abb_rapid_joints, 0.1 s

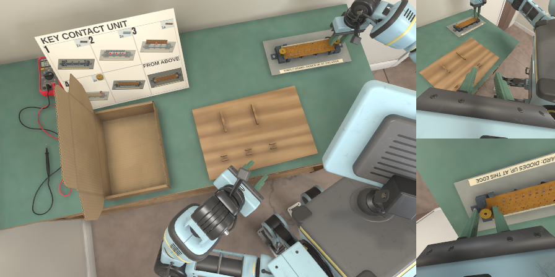R joints 127 52 -83 73 -91 99 -135, 608 -413 50, 0 0 -100, 41 91 0, 32. L joints 99 49 -10 128 -61 94 2, 367 185 267, 14 -78 -61, -98 -18 0, 40. Torso joints 284. Base. Camera 352 355 1049, 20 -14 -97, -55 -83 1
T_ROB_R: MoveAbsJ [126.7,51.7,-82.7,72.8,-91.3,98.8,-135.0], vmax, fine, tool0;
T_ROB_R: g_MoveTo 32.1;
T_ROB_L: MoveAbsJ [99.3,49.5,-9.5,128.4,-61.1,93.9,2.4], vmax, fine, tool0;
T_ROB_L: g_MoveTo 39.8;
Set_torso [283.9];
Set_base [0.0,0.0,0.0];

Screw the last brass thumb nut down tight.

T_ROB_R: MoveAbsJ [126.7,51.6,-82.6,72.7,-91.3,98.9,-133.8], vmax, fine, tool0;
